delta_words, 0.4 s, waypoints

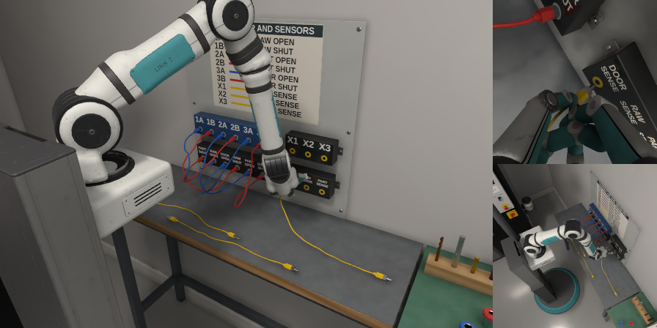R 103 643 1052, 15 73 67, 92 14 -36, 13, tips 0 -7 146, -14 4 120, 15 22 108, -5 9 148, 20 7 92. Base. Camera 1646, -2 46 89, 100 4 0

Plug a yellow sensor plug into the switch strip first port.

R right 2 down 1 away 3 tipaway 1 ccw 1 close 4t500512492i499501498m500500500r507485490l500500502 B500500500
